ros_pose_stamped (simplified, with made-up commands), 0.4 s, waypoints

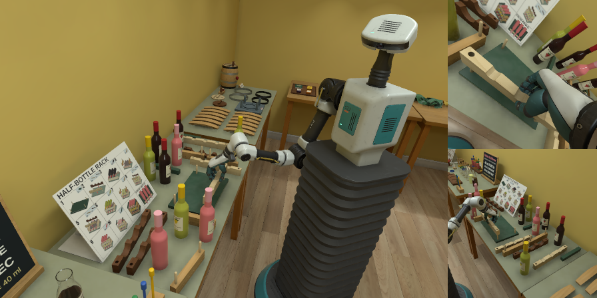R 470 -291 105, -8 5 -100, 86 -50 -10, 19, tips 14 30 124, 21 65 125, 4 63 126, -12 61 122, -28 62 109. Base. Camera 893 770 902, -34 -81 -48, -93 35 7
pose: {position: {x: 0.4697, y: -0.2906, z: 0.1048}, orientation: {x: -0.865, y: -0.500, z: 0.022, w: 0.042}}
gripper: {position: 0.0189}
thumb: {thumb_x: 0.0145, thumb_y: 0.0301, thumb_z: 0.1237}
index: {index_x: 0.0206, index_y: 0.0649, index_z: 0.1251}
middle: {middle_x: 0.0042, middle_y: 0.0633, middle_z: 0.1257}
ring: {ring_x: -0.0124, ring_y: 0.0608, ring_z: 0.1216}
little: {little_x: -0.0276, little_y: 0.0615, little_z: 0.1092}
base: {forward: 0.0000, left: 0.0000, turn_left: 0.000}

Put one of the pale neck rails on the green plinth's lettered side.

pose: {position: {x: 0.4696, y: -0.2912, z: 0.0984}, orientation: {x: -0.865, y: -0.500, z: 0.022, w: 0.042}}
gripper: {position: 0.0039}
thumb: {thumb_x: 0.0144, thumb_y: 0.0534, thumb_z: 0.1156}
index: {index_x: 0.0200, index_y: 0.0517, index_z: 0.1210}
middle: {middle_x: 0.0038, middle_y: 0.0549, middle_z: 0.1225}
ring: {ring_x: -0.0125, ring_y: 0.0562, ring_z: 0.1200}
little: {little_x: -0.0275, little_y: 0.0623, little_z: 0.1092}
